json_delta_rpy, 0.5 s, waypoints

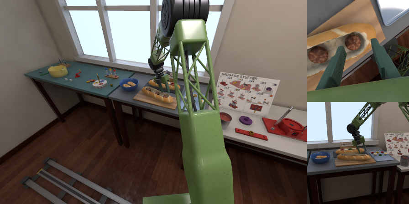R 810 31 96, -20 -32 -93, -64 -68 37, 51. Base. Camera 26 189 620, 78 -6 -62, -7 -100 0

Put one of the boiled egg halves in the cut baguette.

{"arm": {"position": {"x": -3.8, "y": -164.5, "z": -28.5}, "rotation": {"roll": 3.4, "pitch": -22.1, "yaw": 1.9}}, "base": {"forward": 0.0, "left": 0.1, "turn_left": 0.0}}
